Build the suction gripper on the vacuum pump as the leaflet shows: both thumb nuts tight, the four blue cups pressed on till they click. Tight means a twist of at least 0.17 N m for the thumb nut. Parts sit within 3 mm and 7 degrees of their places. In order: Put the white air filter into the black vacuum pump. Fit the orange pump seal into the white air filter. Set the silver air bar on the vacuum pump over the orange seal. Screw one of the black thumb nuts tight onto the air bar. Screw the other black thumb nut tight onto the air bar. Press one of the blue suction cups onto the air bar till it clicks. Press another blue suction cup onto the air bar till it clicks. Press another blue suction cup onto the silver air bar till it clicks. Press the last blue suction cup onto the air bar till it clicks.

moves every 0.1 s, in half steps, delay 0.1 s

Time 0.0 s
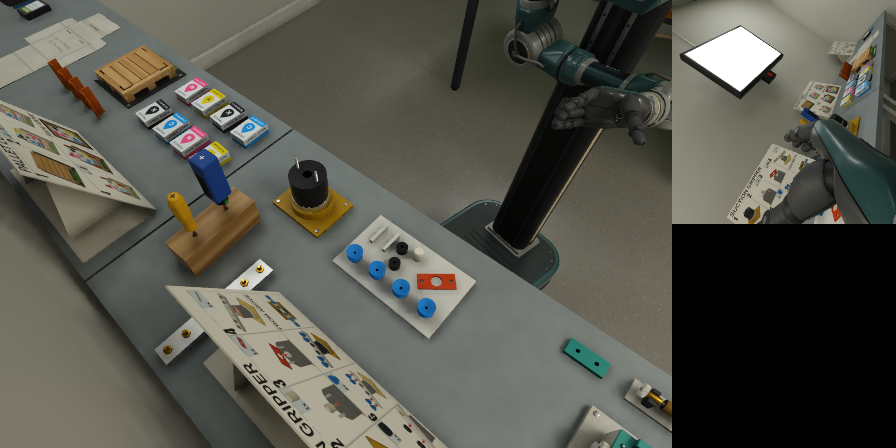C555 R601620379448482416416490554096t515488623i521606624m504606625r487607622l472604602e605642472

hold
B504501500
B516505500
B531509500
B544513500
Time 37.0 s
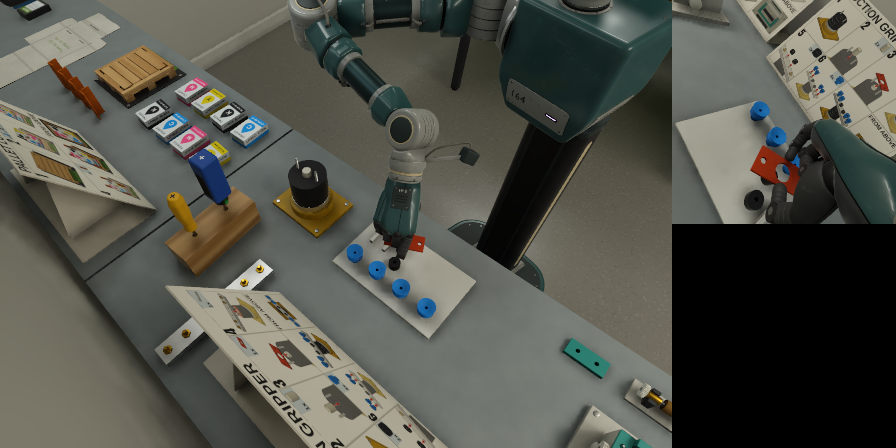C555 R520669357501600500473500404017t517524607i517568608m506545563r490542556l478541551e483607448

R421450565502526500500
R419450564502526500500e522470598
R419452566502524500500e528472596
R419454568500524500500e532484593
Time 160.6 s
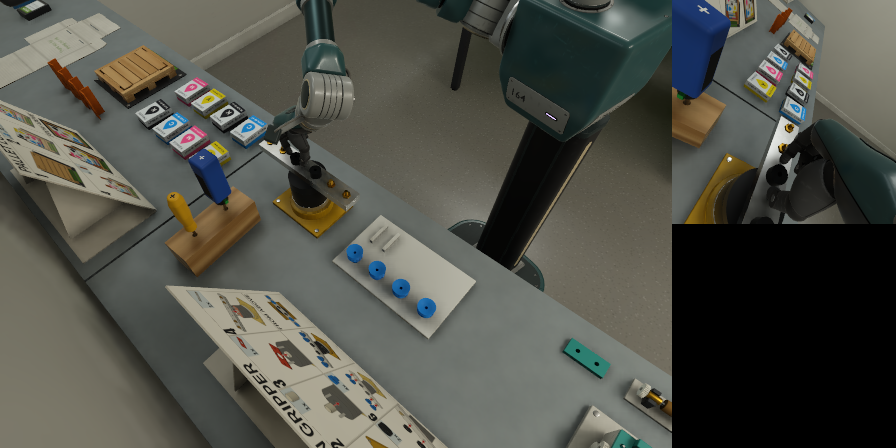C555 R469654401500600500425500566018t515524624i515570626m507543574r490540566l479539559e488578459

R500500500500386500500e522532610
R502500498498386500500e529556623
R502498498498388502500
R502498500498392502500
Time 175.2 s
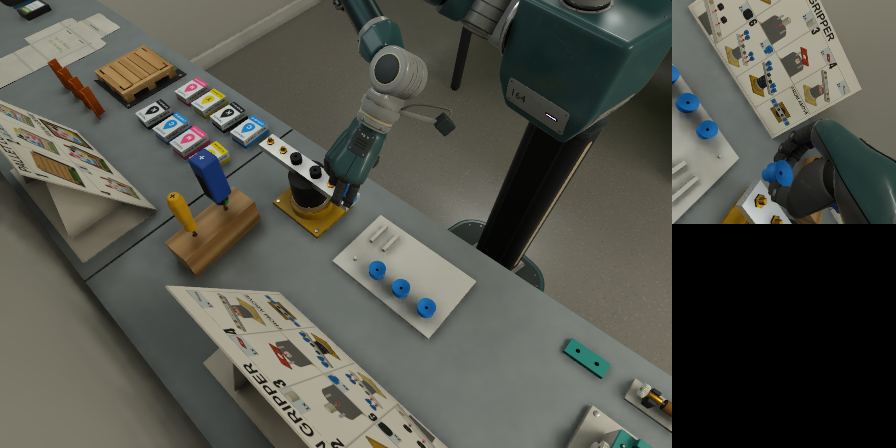C555 R496644370476596513453500412020t515529624i524565625m506565625r490542556l478542551e491571457

R494502533
R499522510
hold
R504504499
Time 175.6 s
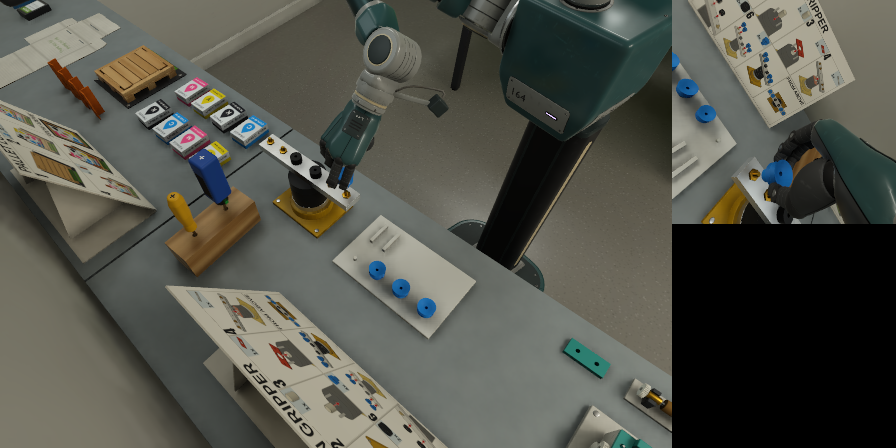C555 R495644376476596513452500412022t515528624i524565625m506565625r490543556l478542551e492572467

hold
Rt504530488m499487494r500501500
hold
R502504498500500498500
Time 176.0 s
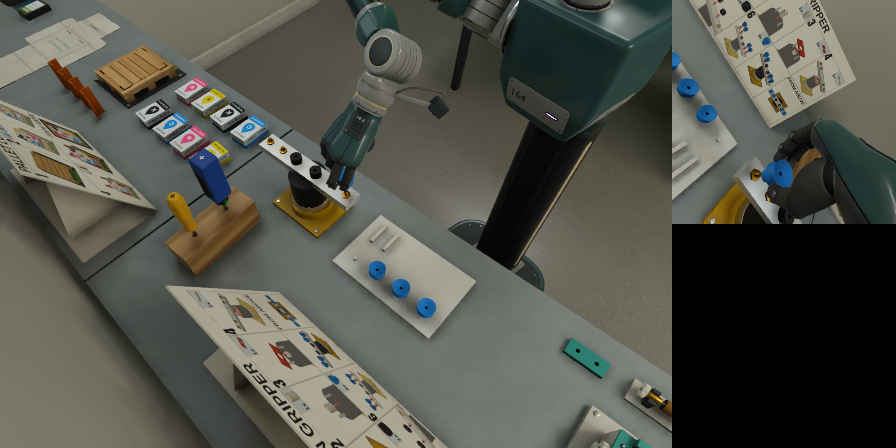C555 R495644376476596513452500412024t516527624i524566625m506565625r490543556l478542551e492572467

R502506496499500496500
R502510498499500496500
R502510498499500496500
R502510498
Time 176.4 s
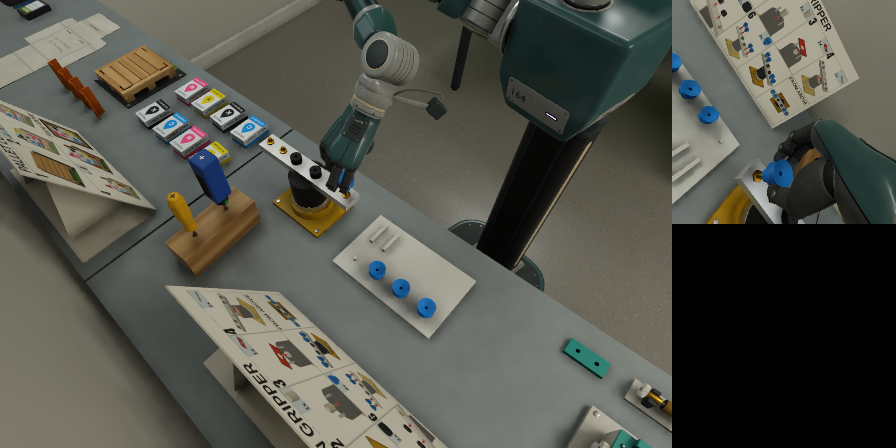C555 R495645376478597513453501412024t516527624i524566625m505566625r490543556l478542551e492573467

R502510498
R502510500
R502510500
R502510500
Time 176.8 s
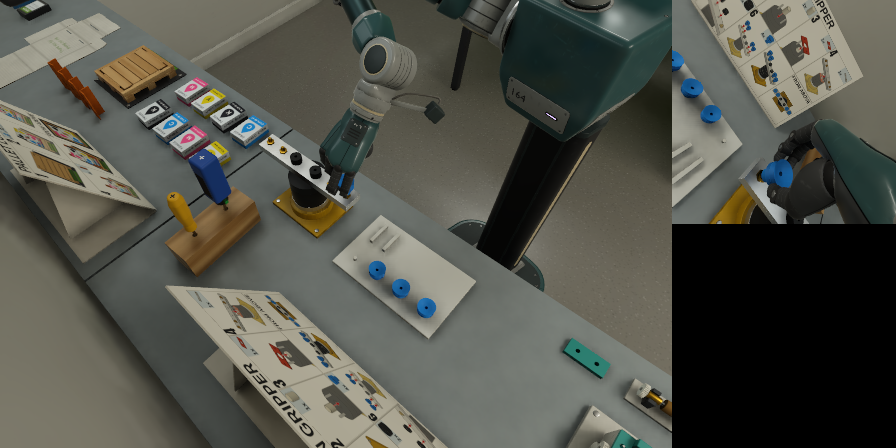C555 R495648376479597512453501412024t516527624i524566625m505566625r490543556l478542551e491575467

R502512500
R502512498
R502512498
R502514500
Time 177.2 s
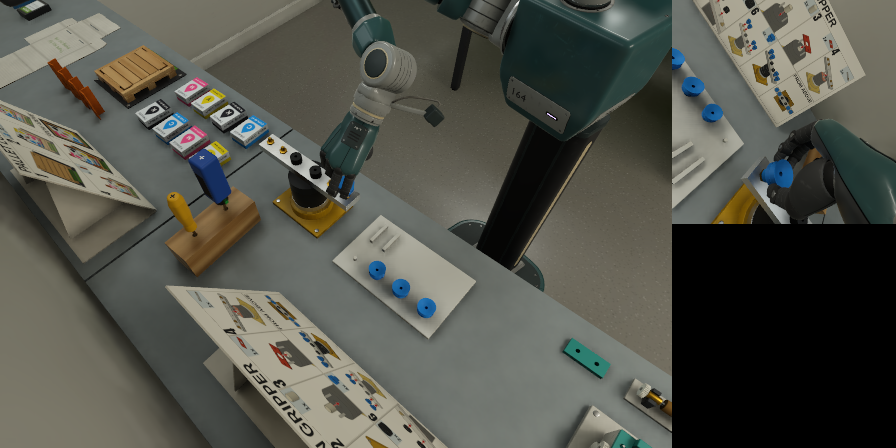C555 R495649376479597512452501412024t516527624i524566625m505565624r490543556l478542551e491576466

R502518500
R502522500
R502526500
R500500498500500500500
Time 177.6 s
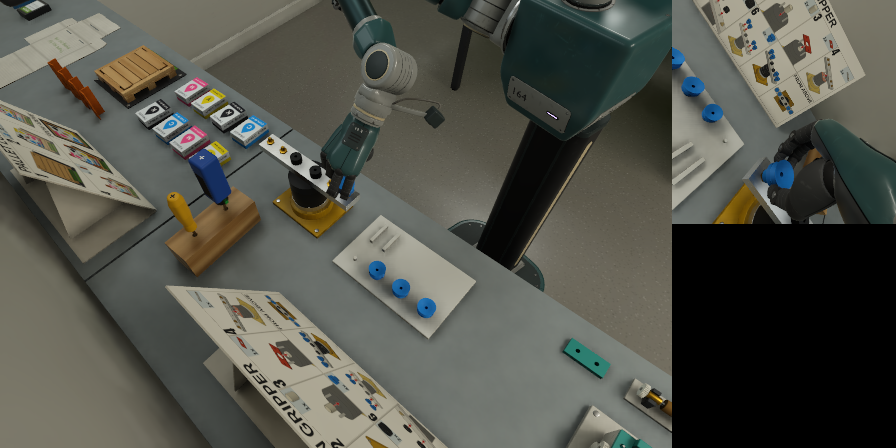C555 R495650376479597512452500412024t515526624i524565625m505565624r490543556l478542551e490576466

R500500500
hold
Rt503532488i498486495
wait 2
R502500500502500500500t502527491i498488497m500489496
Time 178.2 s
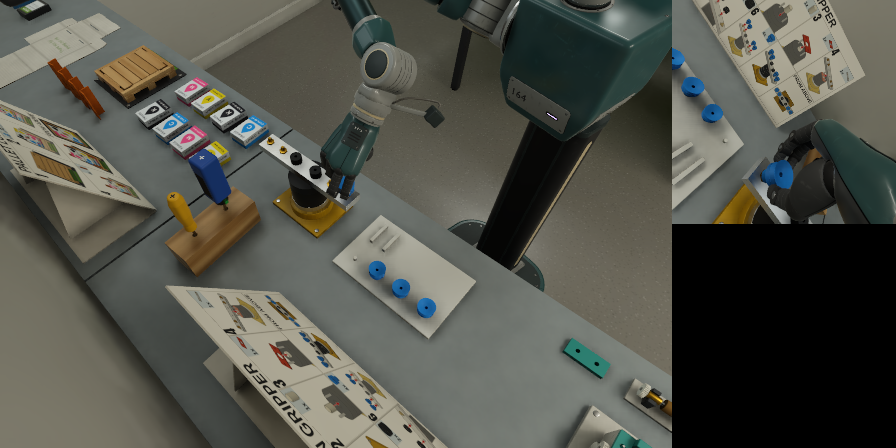C555 R495649376479597512452500412024t515526624i524565625m505565624r490543556l478542551e490576466

Rt501512498i499495499m500495499
R502498500t500499500i499500500m500500499
Rt500499500i500501500m500501500
R502494500t500499500i500502500m500502500
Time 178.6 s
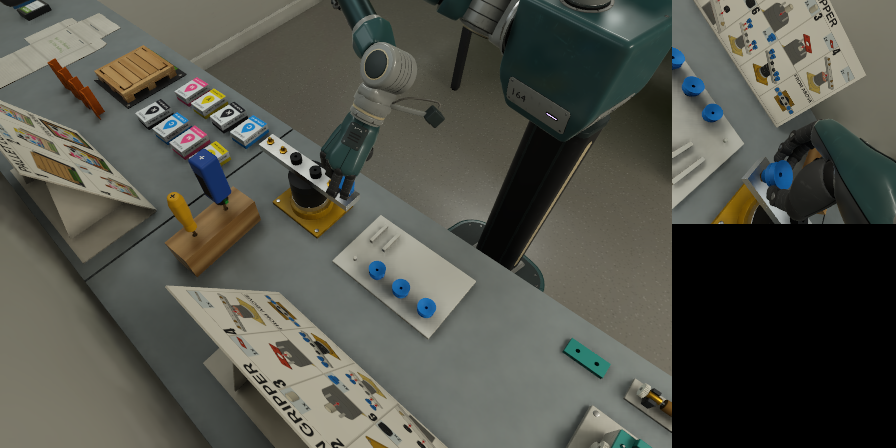C555 R495649376479597513452501412027t515524624i524567625m505566624r490543556l478542551e490576466

R502492500t500499500i500502500m500502500
R502486500t500496500i500504500m500504500
R504480499t500491499i500509500m500509500r500500503l500498504
R504468499t500493500m501508501r500498506l500499503
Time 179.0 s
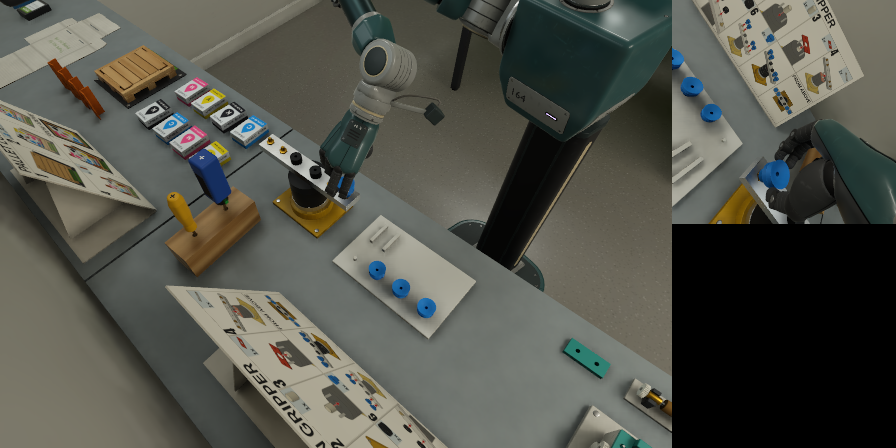C555 R495648376479597512452501412034t515521624i524570625m505570624r490543556l478542551e491575467

R504460499t500496500r500496505l501498504
R502464498m501502500r500498505l501499504
R502474498t500501500r500499504l501499504
Rm500501500r500501503l500500503
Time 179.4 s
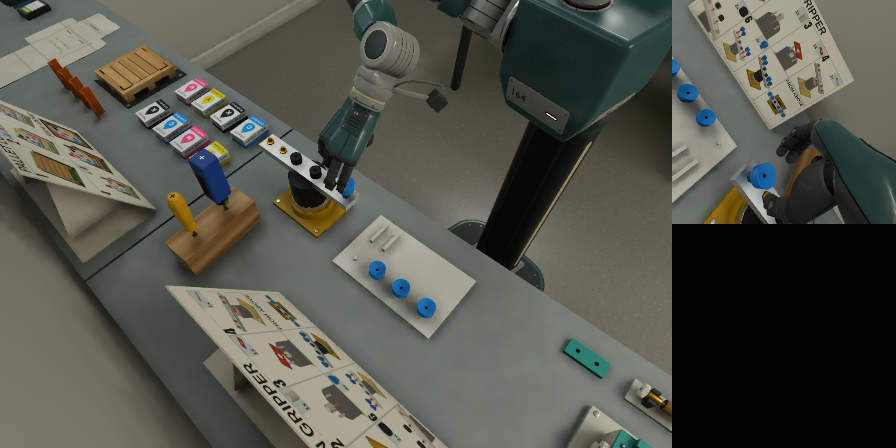C555 R495641376479597512452501412046t515515624i524577625m506576625r490540563l479539557e492573468

R502494500r500500502
Rl500500501
hold
R504500499
R508494499
